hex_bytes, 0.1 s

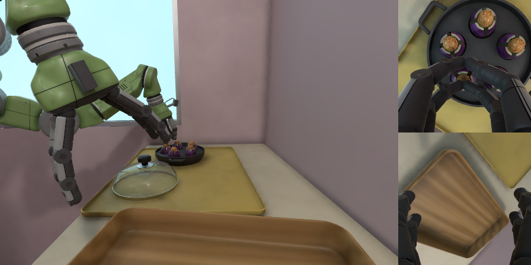R -119 95 294, 32 93 20, 68 -37 63, 126, tips 18 -74 147, 18 74 147, -18 74 147, -18 -74 147. L -122 185 817, 26 95 19, 58 0 -82, 0, tips 18 6 146, 18 -6 147, -18 -8 146, -18 5 145. Base. Camera 272, 0 20 98, 100 2 0

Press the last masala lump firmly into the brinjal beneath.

8008008008008008000008008008008008008008008008008008008008098007EC800800800FFF800800800800800800800800800800800800800800800
